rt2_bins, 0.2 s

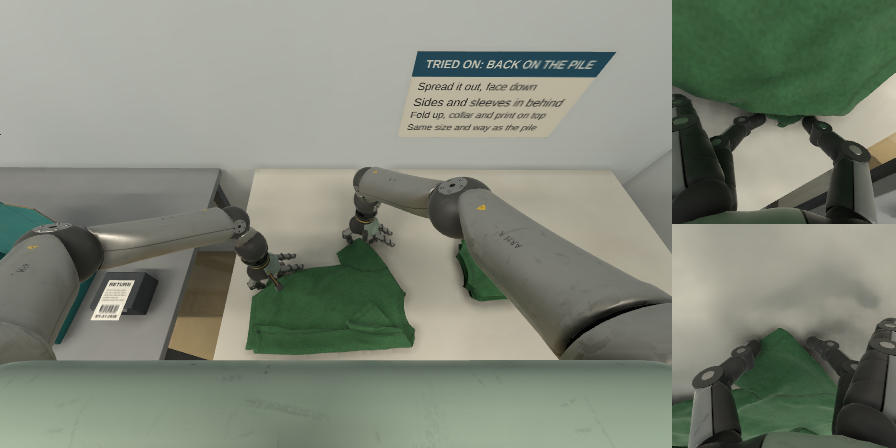R 586 -87 17, 0 -1 -100, 1 -100 1, 52, tips 0 -36 145, 23 101 131, 0 34 146, -23 103 129. L 442 208 20, 1 -1 -100, -59 80 -1, 42, tips 0 31 145, 23 -101 131, 0 -29 147, -23 -101 130. Base. Head 0 57. Camera 125 2 847, 54 0 -84, 0 -100 0

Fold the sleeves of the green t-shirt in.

0 128 128 128 128 128 128 150 128 128 128 128 128 128 128 128 128 128 128 128 128 128 127 130 128 126 170 128 128 128 128 128 128 128 128 128 128 128 128 128 128 128 128 128
